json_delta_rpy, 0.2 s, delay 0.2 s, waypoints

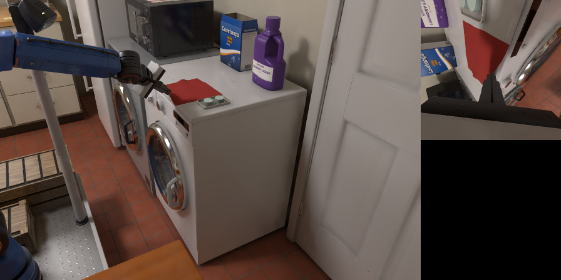R 83 663 124, -46 63 -62, 3 -69 -72, 2. Camera 1254 238 664, -75 40 -53, 47 88 0

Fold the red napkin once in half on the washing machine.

{"arm": {"position": {"x": -0.5, "y": 28.9, "z": 49.5}, "rotation": {"roll": -14.3, "pitch": -0.6, "yaw": 0.1}, "grip": 0.00}}
